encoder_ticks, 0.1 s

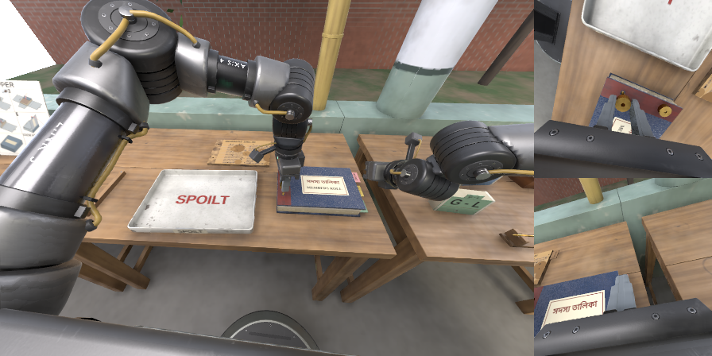R joints 114 45 -119 132 -59 -49 -14, 577 -275 123, 82 4 -58, 5 -100 0, 0. L joints 115 -2 -110 91 -69 25 106, 500 -8 99, 0 0 -100, 97 22 0, 25. Torso joints 624. Base. Head 6 46. Camera 130 8 501, 69 7 -72, 10 -99 0
3350,2565,692,3552,1379,1493,1884,0,3359,2021,800,3078,1266,2330,3256,25,624,0,0,2048,2114,2569

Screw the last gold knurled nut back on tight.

3351,2565,692,3552,1379,1493,1885,0,3336,2020,793,3081,1273,2306,3265,0,624,0,0,2048,2113,2569
